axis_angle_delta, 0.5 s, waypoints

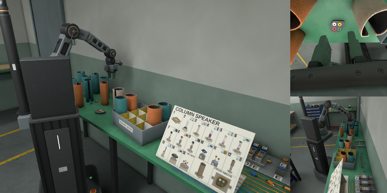R 235 -406 281, -1 0 -100, -81 -59 1, 34. Base. Camera -1291 -114 707, 87 -33 -36, -35 -94 2

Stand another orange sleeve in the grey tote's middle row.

position: 8.0 3.2 -0.7; rotation: 0.02 -0.01 1.00 19.0
